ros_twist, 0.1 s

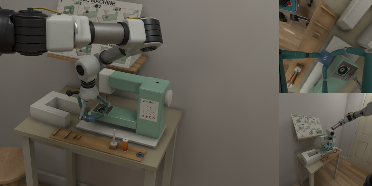R 443 -346 862, 13 -5 -99, 92 -36 14, 41, tips 0 -24 166, 26 12 168, -26 12 167. Base. Camera -945 -427 1757, 88 -8 -47, -6 -100 6

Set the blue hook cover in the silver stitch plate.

twist: {linear: {x: 0.119, y: -0.087, z: 0.025}, angular: {x: -0.10, y: -0.04, z: -0.03}}
gripper: {position: 0.026}
thumb: {thumb_x: 0.000, thumb_y: 0.000, thumb_z: 0.000}
index: {index_x: 0.000, index_y: 0.000, index_z: 0.000}
middle: {middle_x: 0.000, middle_y: 0.000, middle_z: 0.000}
cmd_vel: {linear: {x: 0.000, y: 0.000}, angular: {z: 0.00}}
